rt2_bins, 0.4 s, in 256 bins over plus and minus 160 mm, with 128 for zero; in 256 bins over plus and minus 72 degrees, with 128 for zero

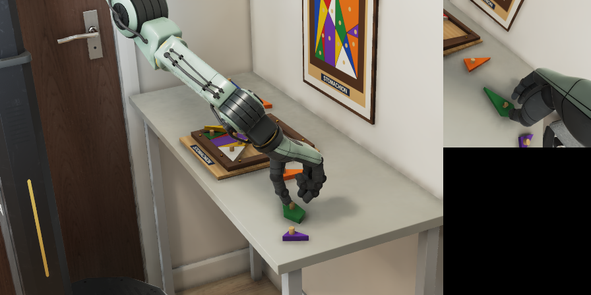R 347 -571 54, 0 1 -100, 100 -7 0, 23, tips 20 35 148, 31 77 149, 8 77 150, -14 49 79. Base. Camera -394 -1739 834, 40 81 -43, 88 -47 -6

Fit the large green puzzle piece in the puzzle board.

0 128 138 122 128 128 128 216 128 132 128 128 126 128 128 124 128 128 128 128 128 128 128
